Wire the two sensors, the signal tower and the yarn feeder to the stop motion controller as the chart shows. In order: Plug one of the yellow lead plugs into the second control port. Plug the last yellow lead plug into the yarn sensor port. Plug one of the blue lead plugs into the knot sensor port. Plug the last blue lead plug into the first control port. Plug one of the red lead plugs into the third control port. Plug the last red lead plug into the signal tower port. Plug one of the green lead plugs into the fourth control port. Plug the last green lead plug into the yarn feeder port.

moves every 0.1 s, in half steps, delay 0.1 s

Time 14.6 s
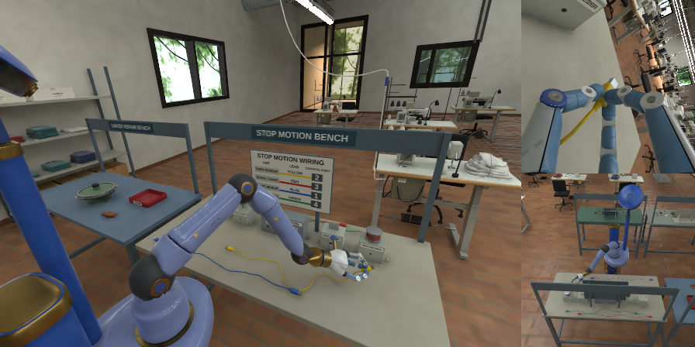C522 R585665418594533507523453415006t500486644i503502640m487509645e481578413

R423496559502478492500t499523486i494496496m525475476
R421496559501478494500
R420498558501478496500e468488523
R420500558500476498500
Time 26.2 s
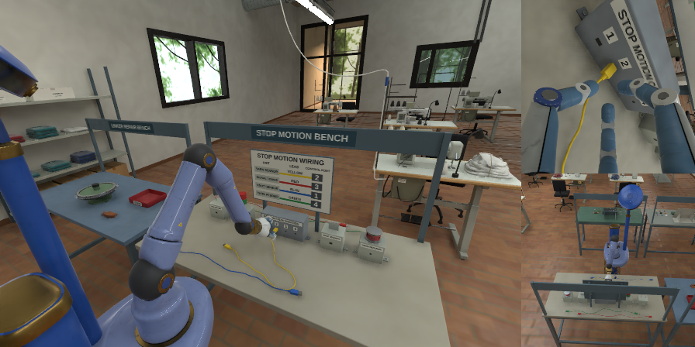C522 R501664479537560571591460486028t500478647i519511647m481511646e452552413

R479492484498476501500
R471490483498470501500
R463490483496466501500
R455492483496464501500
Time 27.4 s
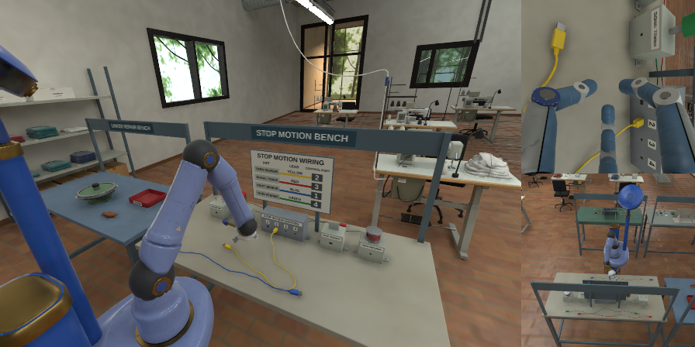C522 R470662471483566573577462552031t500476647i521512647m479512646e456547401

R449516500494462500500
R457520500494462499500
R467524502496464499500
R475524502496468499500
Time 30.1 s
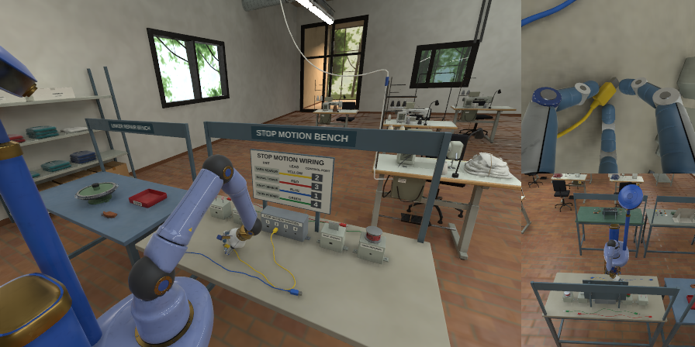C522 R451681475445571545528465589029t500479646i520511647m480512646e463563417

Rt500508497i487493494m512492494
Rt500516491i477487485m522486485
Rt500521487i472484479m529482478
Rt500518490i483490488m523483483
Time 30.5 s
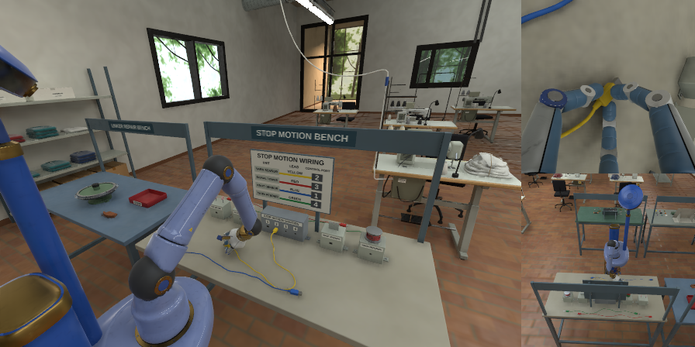C522 R451681475446571545528465589010t500486645i507504642m487510645e464564418

Rt500519489m524482482
Rt500520488i485491489m525482480
Rm525481480
Ri485492490
R500498498
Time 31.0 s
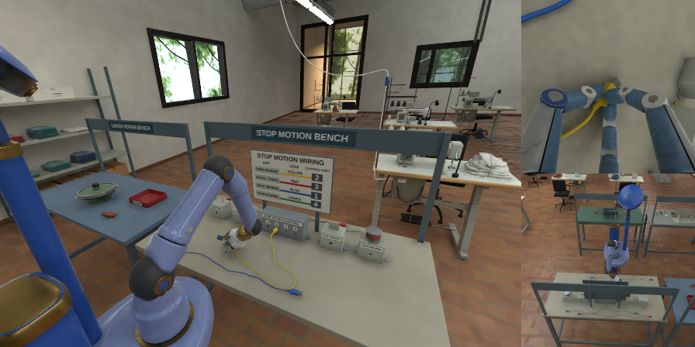C522 R451681475446570546528464589007t500486644i504503640m487510645e464563417

R500492498
R500482500501504502500i486492490m525480479
R498472501503510505500t500518489i490494493m522481482
R495466503507516506500t500513493i496497498m516483488
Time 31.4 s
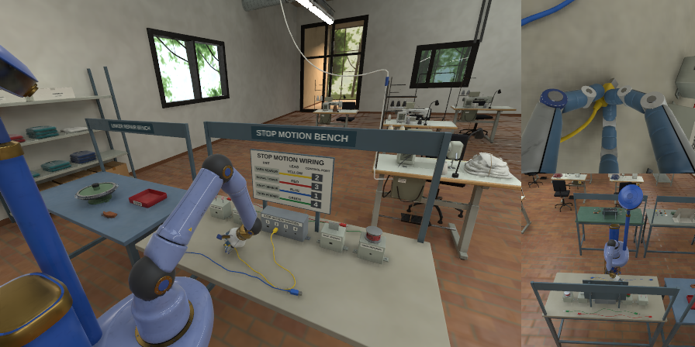C522 R451679475446570547530464589006t500486644i503502640m487509645e463562416

R490464506510522509500m516483487
R485466511512526511500
R482468516512528511500t500514492i496498498m517483487
R476472521512530509500
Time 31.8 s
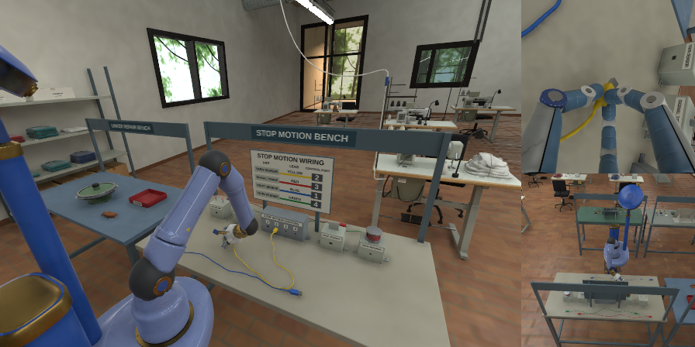C522 R449672477450564559545461580007t500485645i503502640m487509645e462557412

R471474526515530508500
R466478529513530507500t499517490i494497496m519480484
R463482532511532507500t499519488i491495494m522479481
R460486537511532505500t499517490i495497497m519480484
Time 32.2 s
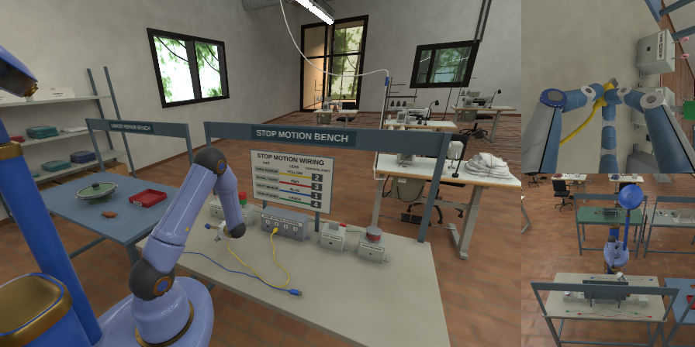C522 R443666483461555574564458564007t500485645i503502640m487509645e459554410

R456488543510534502500t499520488i492496495m522479481
R455492547508534502500t499522486i490494493m525477478
R455494549506534501500t499522486
R454498550504536499500t499522486i491495494
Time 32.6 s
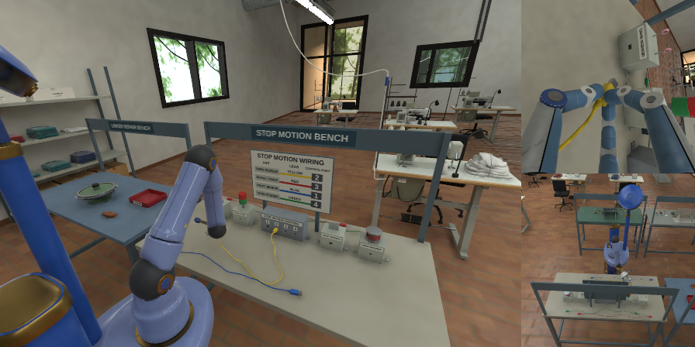C522 R435663492479549585578457544006t500486645i503501640m487509645e450554416

R457502549502536499500t499522486m524477477
R457504549498534500500e420510534
R461504550496534499500
R463508550496536501500t499523486i492495495
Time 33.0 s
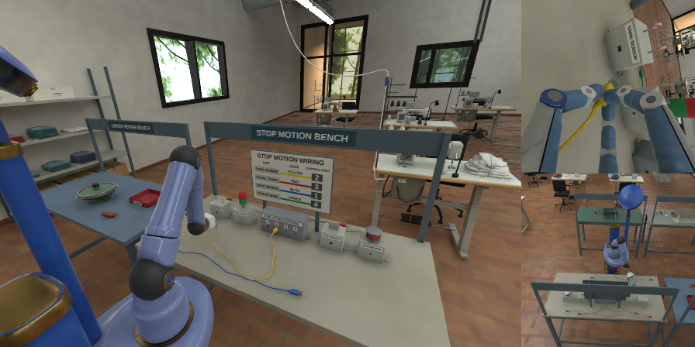C522 R426664502501548587587456523006t500486644i503501640m487508645e435556423

R469512548494536500500
R474514545491534502500
R480514540491534502500t499523485i493496495m525476476
R487514534493532504500
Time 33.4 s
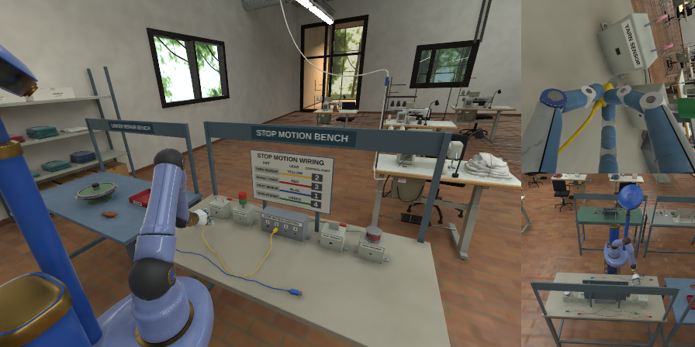C522 R421667512523553582590457502006t500486645i503501640m487508645e421560428

R491514529493526504500t499523485i494496496
R497510520493518502500t499523486i494496497m525475476
R499506512498512501500t499522486
Rt499520488i498498500m522476479
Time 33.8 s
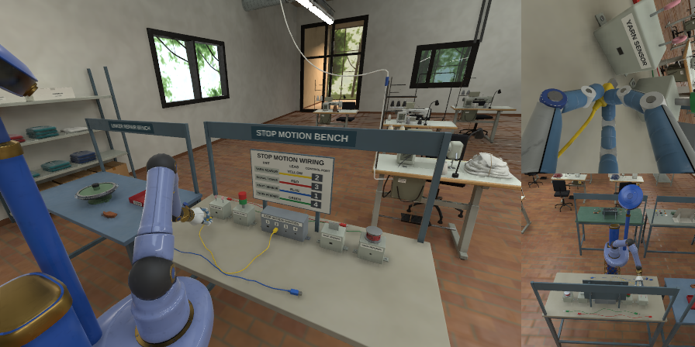C522 R419670518536558573590459487006t500486644i503501640m487508645e413564432

R500500502500502500500t499516491i504502503m517479484
Rt499517490
Rt499517490
Rt499517490i500499500
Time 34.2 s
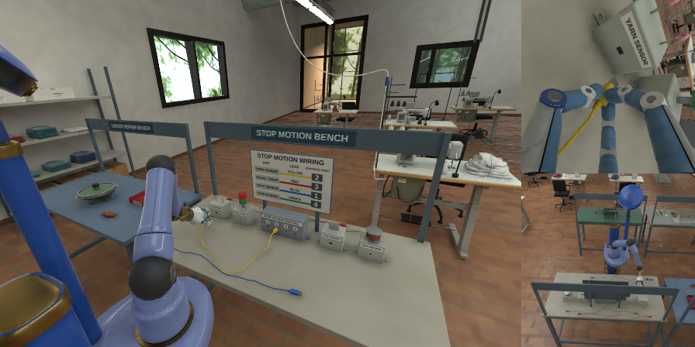C522 R419670518538559571590460485008t500486645i505503642m487508645e412565432

Rt499517490i498499499
R500500502t499517490
R502502509t499517490
R503504519498500501500t499517490
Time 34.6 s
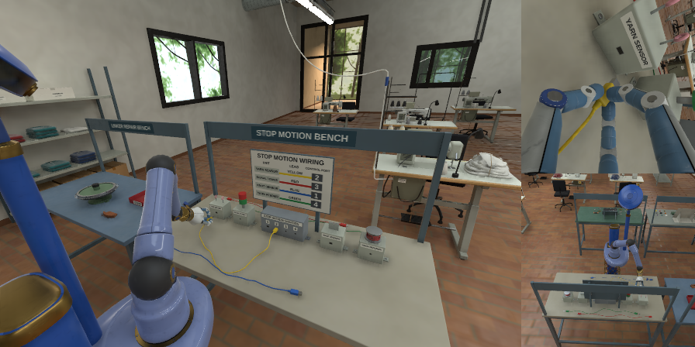C522 R419670519538559571590460485008t500486645i506503643m487508645e412565432

R502508532497498503500t499517490
R502510540497498503500t499517490
R504512542495498503500t499518489i497498498m519479483
R505510536t498521487i494496495m521478480
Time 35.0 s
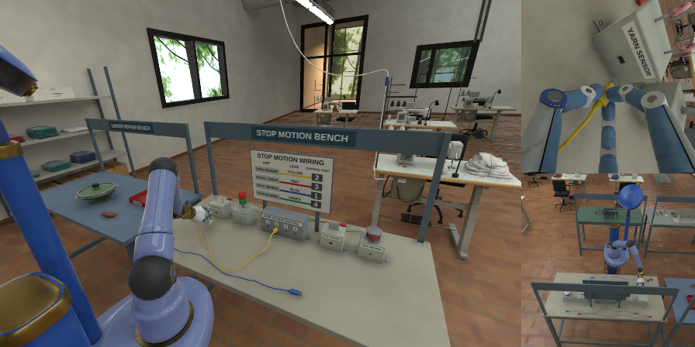C522 R420672525537561570591461486008t500486645i506503643m487508645e413569435

R503506528t498523485i491494493m524476477
R502502515500500502500t498522486i493495495m523476478
R500500506t498515491i501500501m517480485
Rt498515492m516480486
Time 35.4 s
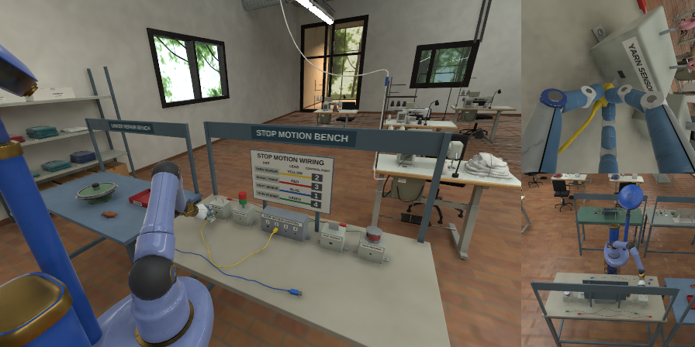C522 R420674531536563569591461487007t500486644i504502641m487509645e414572437

Rt498517490m517479484
Rt498517490
Rt498517490
R501498502t498517490
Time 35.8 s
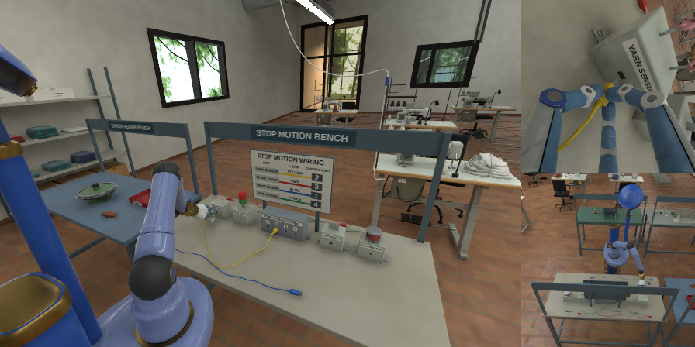C522 R420674531536563569591462487008t500485644i506502642m487508645e414573437

R502496507498502501500t498517490
R504494509497504503500t498517490i499500500
R503494511497504503500t498517490
R503496511t498517490
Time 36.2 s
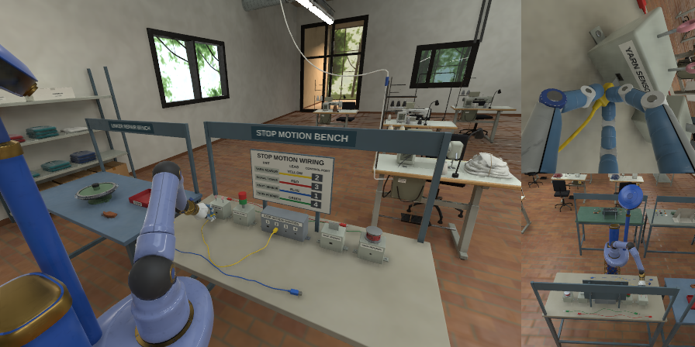C522 R421674532536564568592463486008t500485644i506502642m487508645e414573437

R505498512t498517490
R506500510t498517490
R507500512t498517490
R507500512t498518489i498499498m519479483
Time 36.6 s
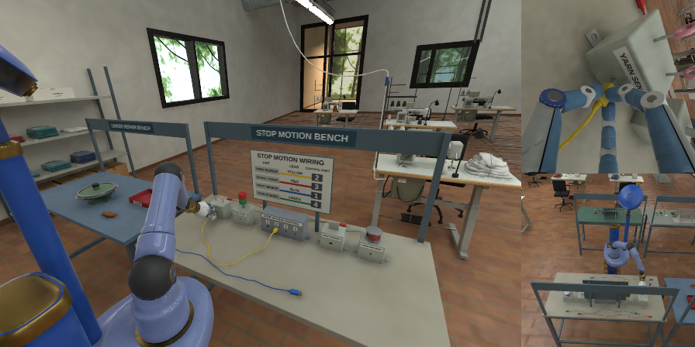C522 R422673535536565567592463486008t500485644i506502642m487508645e415574438

R507500512t498520488i495497497m522478481
Rt498523486i492495495m524476478
Rt498523485i491495494m525476477
Rt498522486m524476478
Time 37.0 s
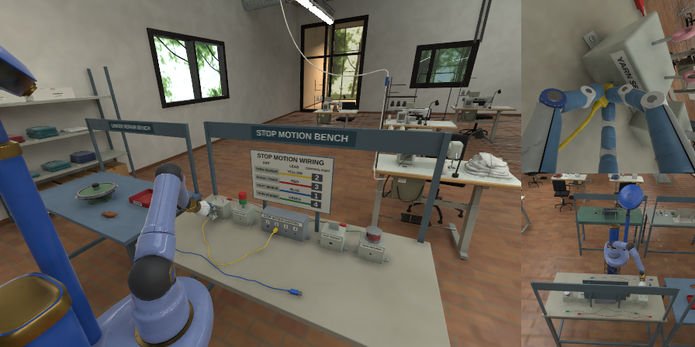C522 R422673536536565567592463486008t500486644i505502642m486508645e415575439

Rt498521487m523477479
Rt499518489i493496495m521480482
Rt499508496i497498498m509491494
R503500503t500499500i501500500m500500501
Rt500499500i501501500m499500500
R501502502t500499500i502502501m499501500
R500502500t500499500i503502501
R499500498
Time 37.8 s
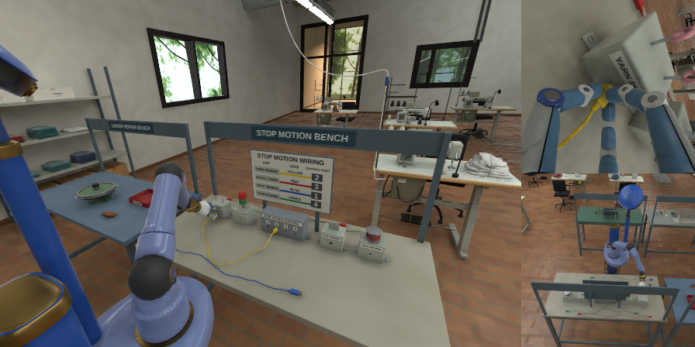C522 R422673536536565567592463486011t500483645i505502641m484510646e415575439

R496498491500500498500m500499499
R490500481503498497500t500500499
R488504474505496495500
R488510474
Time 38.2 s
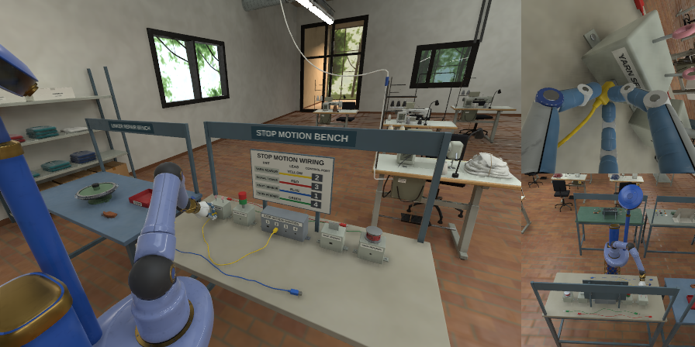C522 R421674534537564568592462486014t500482645i508504642m484510645e414574438

R492510484t500499501i506503502m499500501
R498504493500500498500t500498502i508505503m498501502
Rt500498502i508505503
Ri507504503
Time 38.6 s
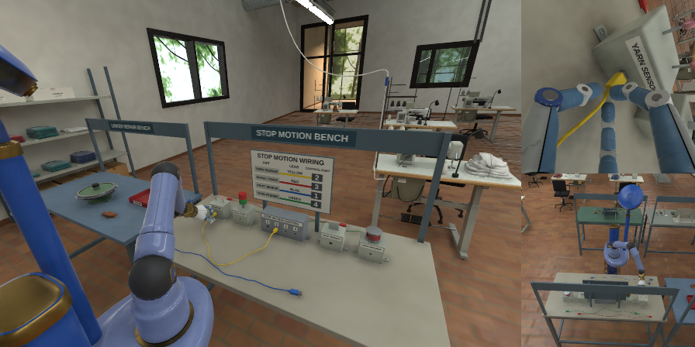C522 R420675530537562569591461487017t500482645i511506643m483510646e413573437

Rt500504501m506497500
Rt500509502m507496501
Rt500510501
Rt500508500m507496500
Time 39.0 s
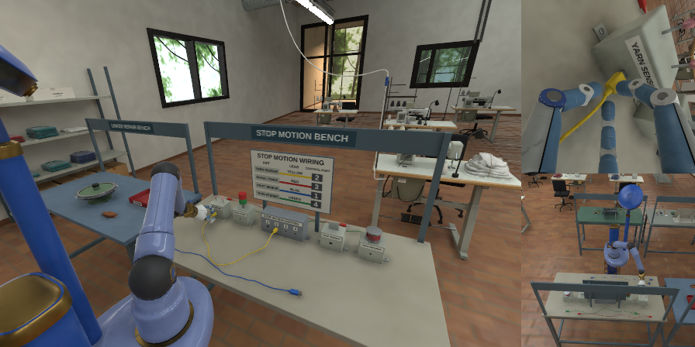C522 R420675530537562569591460487019t500484647i518510646m486508647e413573437

hold
Rt500504498
Rt500506497
Rt500507496m504497498
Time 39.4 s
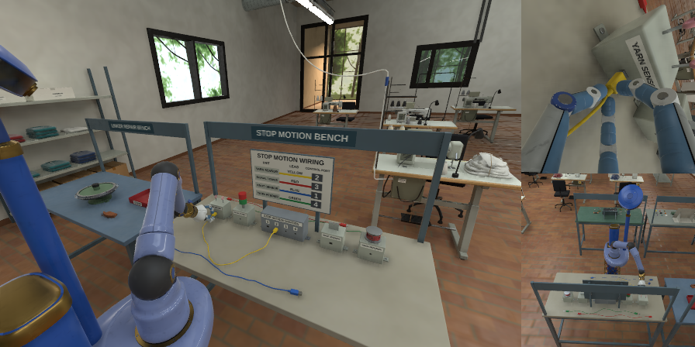C522 R420675530537562569591460487012t500490648i518510646m490506648e413573437

Rt500508496m507495497
Rt500508496m509492495
Rt500508496m511490493
Rm512489492
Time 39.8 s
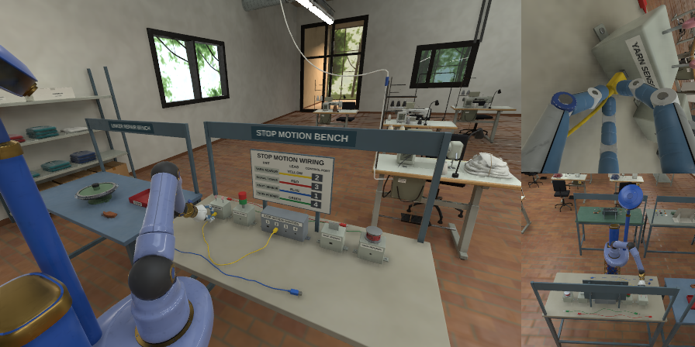C522 R420675530537562569591460487010t500492646i518510646m491506648e413573437

Rm512488491
Rm512487491
R501502504
R504504507
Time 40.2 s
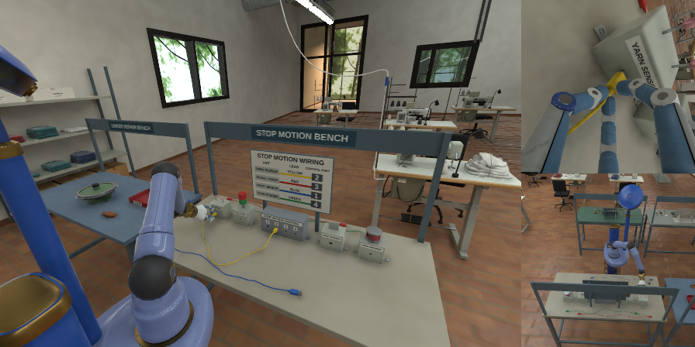C522 R420675530537562569591460487009t500492646i518510646m492505647e413573437

R506502510
R509500513
R511498515t500501500m502499499
R513498516t500502500m504499499
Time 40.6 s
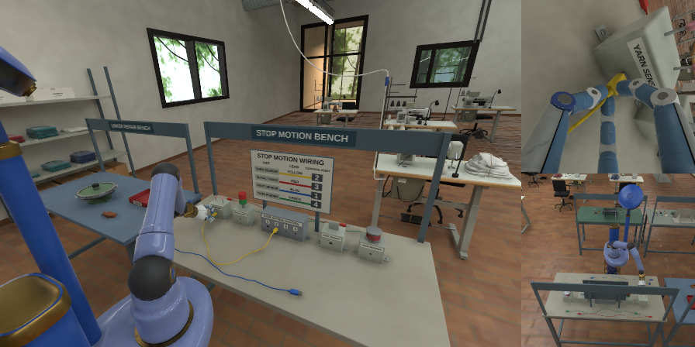C522 R420676531537562569591460487010t500491647i518510646m491504647e413574438

R514500518t500504499m506499498
R511500515t500507498m509498497
R512498517t500510496m512498495
R516500520t500512494m515499494
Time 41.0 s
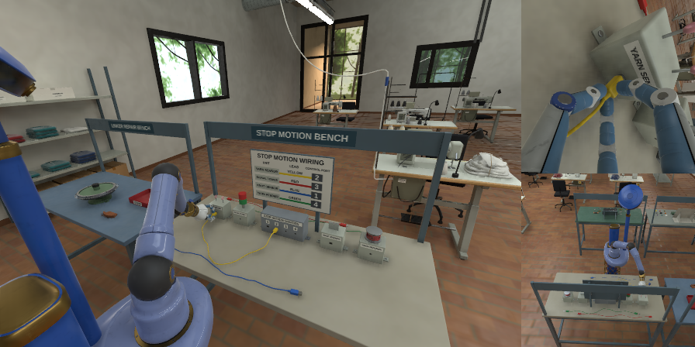C522 R420675533537562569591461487012t500489648i518510646m490504648e413575438

hold
R513498516t500501499m505498499
Rm507496497
R513496516t500502498m509495496
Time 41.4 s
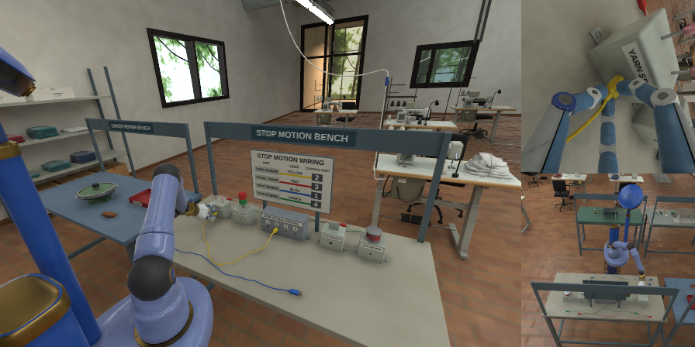C522 R421675533537562569591461487012t500490647i518510646m490505648e413575439

Rt500505497m513496495
Rt500508496m514498495
Rt500511496m515500495
hold
Rt500497499i494497500m498504499
R511498513t500488499i499500500m492507498
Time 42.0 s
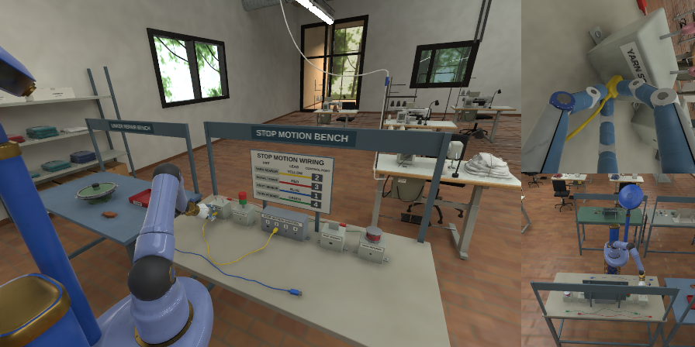C522 R421675533537563569591461487011t500490647i518510646m490504648e414575438

R510498511t500485499i501501500m490509498
R504500501t500486499m490510499
R495502488t500493500m494505500
R487492478t500501500m499500501
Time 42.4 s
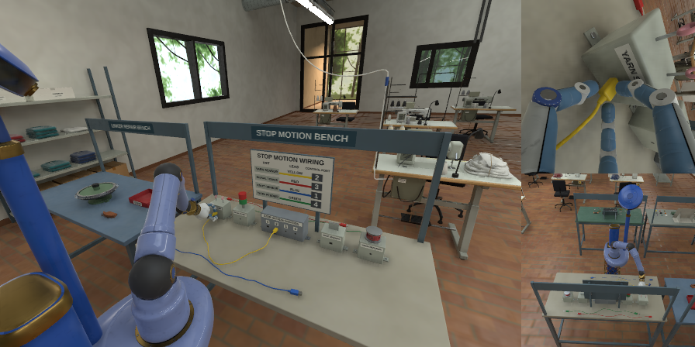C522 R423675534537562569591460486028t500476646i517510646m481512645e414575439

R486482474t500504501m502498501
R483468467t500504501m503498501
R482458465
R483462469t500501500
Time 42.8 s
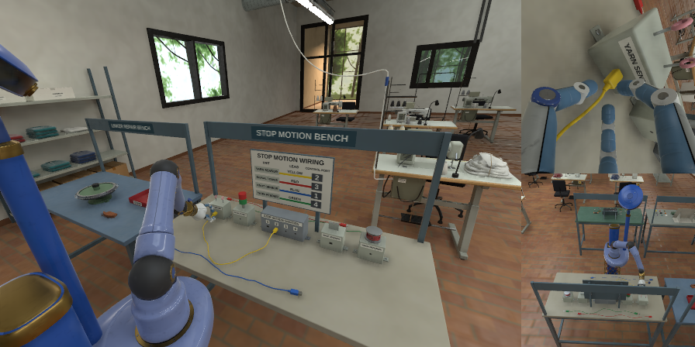C522 R419671529537561570591460487028t500477646i518510646m480512646e413570435

R489472479
R497486489
R499494496
hold
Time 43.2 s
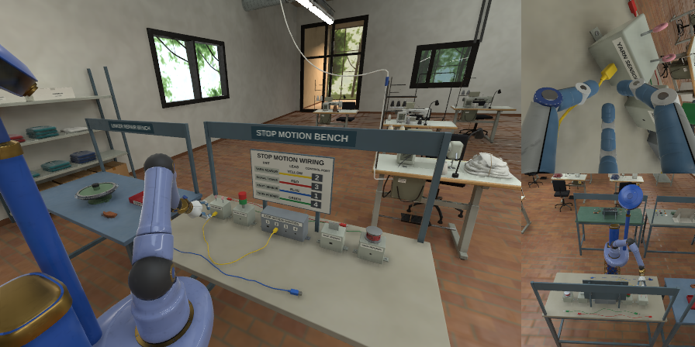C522 R417665524537561570591460487027t500478647i518510646m481511646e412564431

hold
R501498496498504501500t500498500i502501500m498501500
R502494492495506503500i503502500
R507488481492512506500t500498500
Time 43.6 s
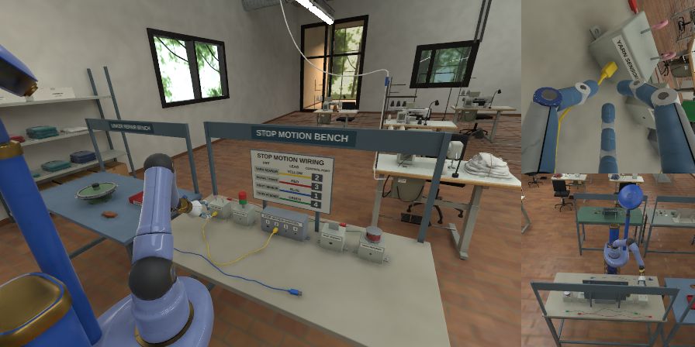C522 R417665523538563568591461486028t500477647i519511646m481511646e412563431

R516484469490518508500
R526482453485522509500
R537482441485526511500
R550482432485526511500
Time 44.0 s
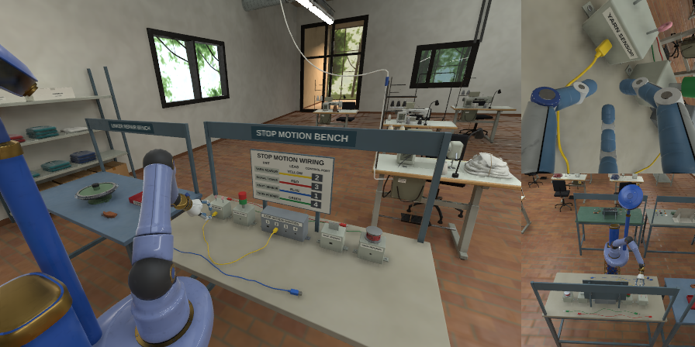C522 R421661515542570557590465476032t500476647i521512647m479512647e414559427

R558486424487524511500
R565490421489522510500
R567490422490522508500
R569492422492522508500
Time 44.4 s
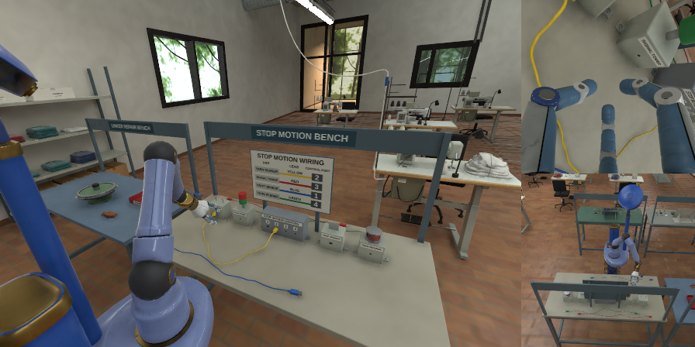C522 R434659498545578544588469464032t500476647i521512647m479512647e420551419

R569496422492520506500
R571498423495518505500
R571498423495518505500
R569498422495518505500
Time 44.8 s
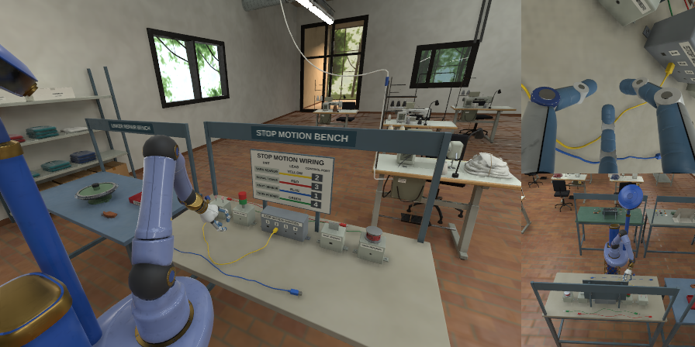C522 R449658482547581534584471453032t500476647i521512647m479512647e426544410

R570498425497518503500
R570500427498516501500
R570502427498516501500
R570504427498516501500
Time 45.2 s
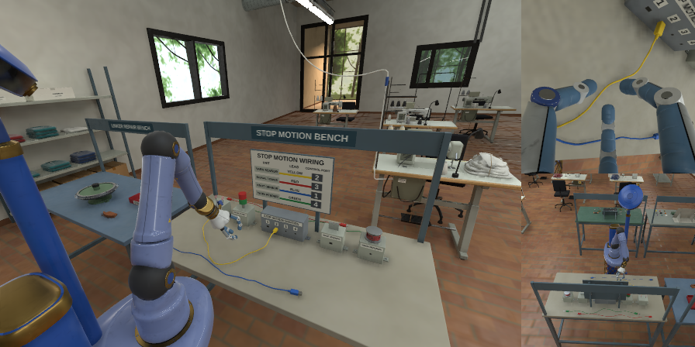C522 R464658465549583527578472444032t500476647i521512647m479512647e430540402

R570504427498516500500
R568504426500518500500
R568506426500518498500
R570508427499518498500
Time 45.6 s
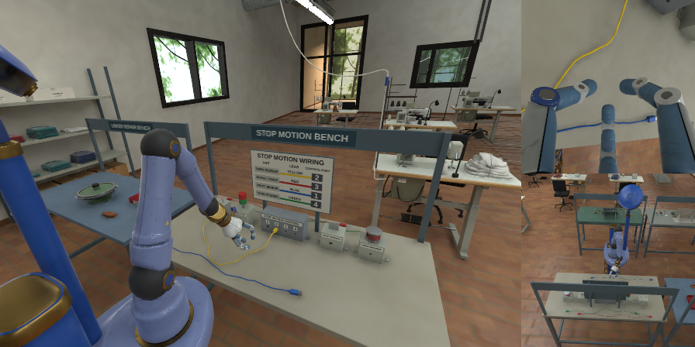C522 R479659449551583521571473435032t500476647i521512647m479512647e433537396

R570510427499518496500
R570510427500518494500
R569512429501520494500
R567516430502522492500
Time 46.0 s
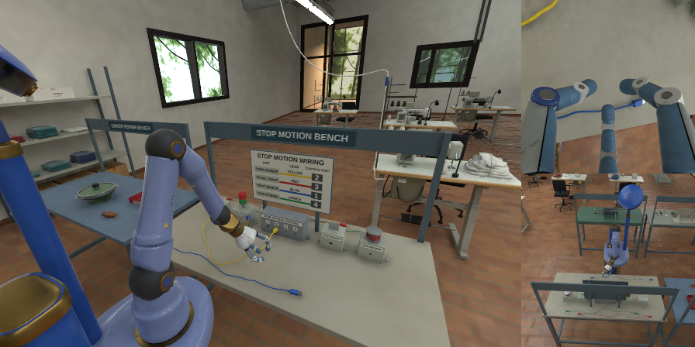C522 R495661434556582514561471426032t500476647i521512647m479512647e437537393

R567520428500522490500
R564524433499524487500
R558528442499526485500
R546530456499526485500
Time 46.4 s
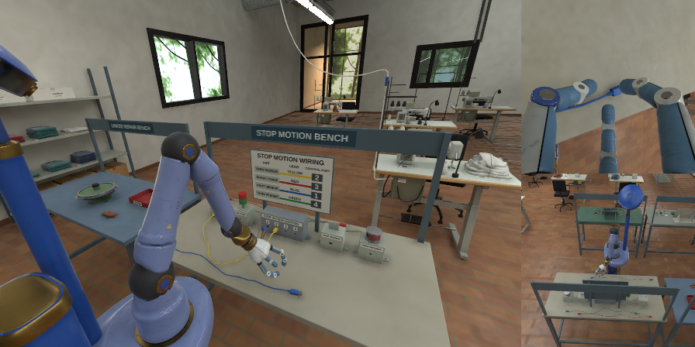C522 R509665419563577504545468416032t500476647i521512647m479512647e445540396

R535530467499524485500
R519522480501518488500
R509514490500512492500
R503506497
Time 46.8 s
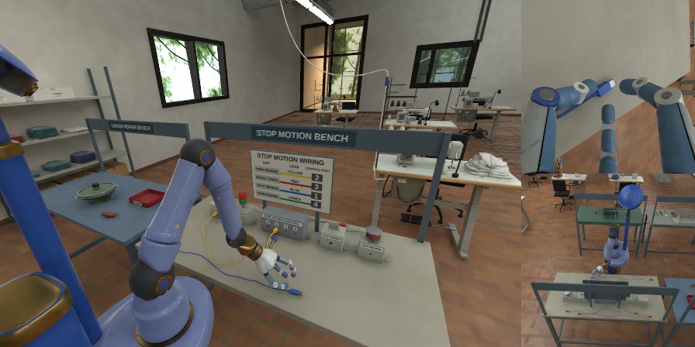C522 R516671412570571495529465411032t500476647i521512647m479512647e453547404

hold
hold
R500500500
R500500500500502500500
R502504499500506500500
